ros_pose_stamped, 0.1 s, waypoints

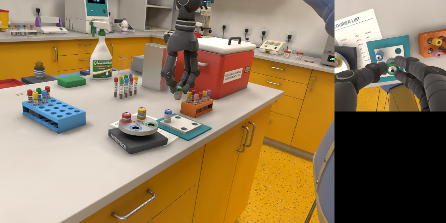R 599 -172 132, 0 0 -100, -46 -89 0, 12, tips 0 -17 176, 15 16 178, -15 19 178. Base. Camera 298 658 380, 34 -87 -36, -91 -40 10
pose: {position: {x: 0.5994, y: -0.1724, z: 0.1319}, orientation: {x: -0.971, y: 0.239, z: 0.001, w: 0.000}}
gripper: {position: 0.0120}
thumb: {thumb_x: 0.0000, thumb_y: -0.0168, thumb_z: 0.1763}
index: {index_x: 0.0152, index_y: 0.0159, index_z: 0.1776}
middle: {middle_x: -0.0152, middle_y: 0.0194, middle_z: 0.1781}
base: {forward: 0.0000, left: 0.0000, turn_left: 0.000}

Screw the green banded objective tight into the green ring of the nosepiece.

pose: {position: {x: 0.6021, y: -0.1092, z: 0.1455}, orientation: {x: -0.997, y: -0.080, z: 0.005, w: -0.001}}
gripper: {position: 0.0005}
thumb: {thumb_x: 0.0000, thumb_y: -0.0020, thumb_z: 0.1704}
index: {index_x: 0.0152, index_y: 0.0060, index_z: 0.1736}
middle: {middle_x: -0.0152, middle_y: 0.0053, middle_z: 0.1731}
base: {forward: -0.0001, left: -0.0001, turn_left: -0.001}
